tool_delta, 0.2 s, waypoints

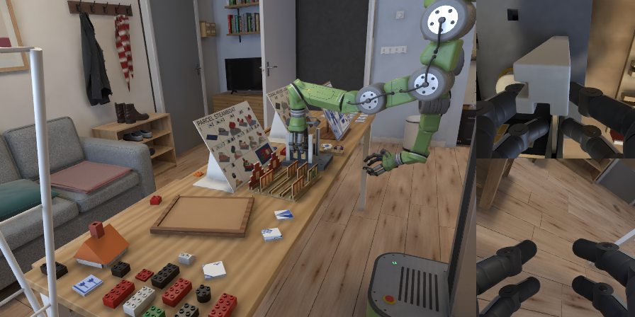R 634 642 1552, -67 42 62, 36 -55 76, 29, tips 18 -23 147, 18 22 147, -18 22 147, -18 -22 147. L 233 441 1304, 3 100 7, -49 7 -87, 10, tips 19 13 146, 18 -12 146, -18 -13 147, -18 13 147. Base. Camera 1278, -2 34 94, 100 7 0

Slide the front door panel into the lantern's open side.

R500500500500500500501t500500500i500500500m500500500r500500500 L500499496500500500502t500500500i500499500m500499500r500500500 B500500500
